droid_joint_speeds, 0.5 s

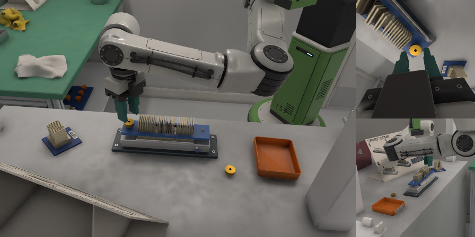R joints -56 78 79 91 -78 -101 -145, 822 81 112, 0 0 -100, 93 38 0, 33. Torso joints 377. Base. Camera 1037 653 608, -42 -64 -65, -85 52 4

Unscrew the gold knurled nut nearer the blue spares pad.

[-0.01, 0.08, 0.10, 0.00, -0.09, 0.10, 2.14, 0.65, 0.002, 0.000, 0.000, 0.000]
